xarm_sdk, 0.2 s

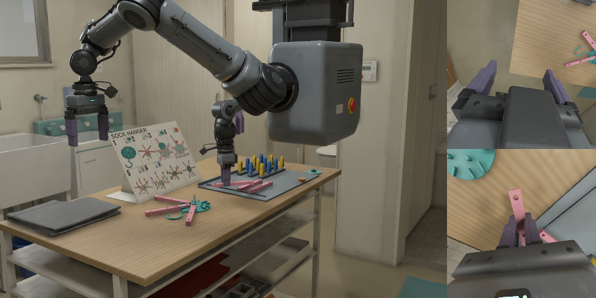R 446 -199 65, 0 0 -100, 75 -66 0, 17. L 487 417 332, 0 0 -100, 0 -100 0, 94. Base. Camera -507 1210 542, 55 -81 -20, -83 -56 -1
right.set_servo_cartesian([446.0, -198.6, 65.4, 179.8, 0.2, 48.4])
right.set_gripper_position(154)
left.set_servo_cartesian([486.7, 417.2, 331.8, -179.9, 0.0, 0.0])
left.set_gripper_position(850)
base.move(0.0, 0.0, 0.0)

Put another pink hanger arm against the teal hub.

right.set_servo_cartesian([431.8, -149.4, 65.4, 179.8, 0.2, 33.9])
right.set_gripper_position(0)
left.set_servo_cartesian([486.6, 417.3, 331.9, -180.0, 0.0, 0.0])
